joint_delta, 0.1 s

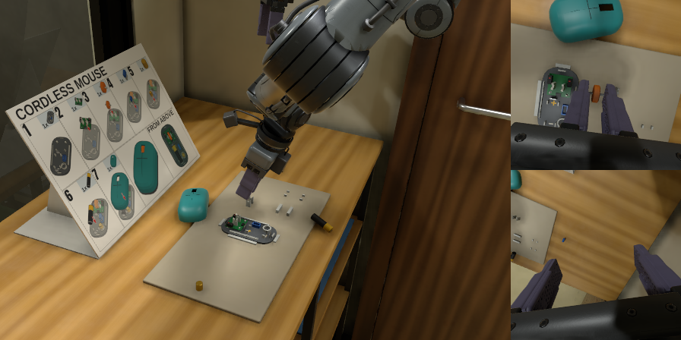R joints 15 0 -7 98 26 -112 130, 500 -207 287, 3 13 -99, 54 -83 -10, 94. L joints 35 31 -86 87 -29 -54 -69, 404 113 69, 35 0 -94, 0 -100 0, 20. Torso joints 701. Base. Camera 67 952 646, 31 -80 -51, -92 -39 5

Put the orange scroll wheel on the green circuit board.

R500501500500500500500500 L502550486518525536485497 B500500500
